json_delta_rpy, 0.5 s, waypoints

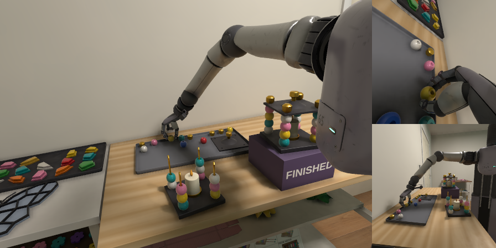R 526 -504 854, 0 0 -100, 99 -14 0, 24, tips 12 20 104, 20 57 105, 5 56 105, -8 34 55. Base. Camera 255 316 1239, 22 -91 -36, -98 -20 -9

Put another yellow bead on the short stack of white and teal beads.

{"arm": {"position": {"x": -19.4, "y": 67.3, "z": 90.8}, "grip": 0.08, "thumb": {"thumb_x": 1.0, "thumb_y": 15.0, "thumb_z": -4.0}, "index": {"index_x": -1.3, "index_y": -7.5, "index_z": -2.2}, "middle": {"middle_x": 0.0, "middle_y": -5.9, "middle_z": -2.5}, "ring": {"ring_x": 0.0, "ring_y": 0.0, "ring_z": -3.3}}, "base": {"forward": 0.0, "left": 0.1, "turn_left": 0.0}}
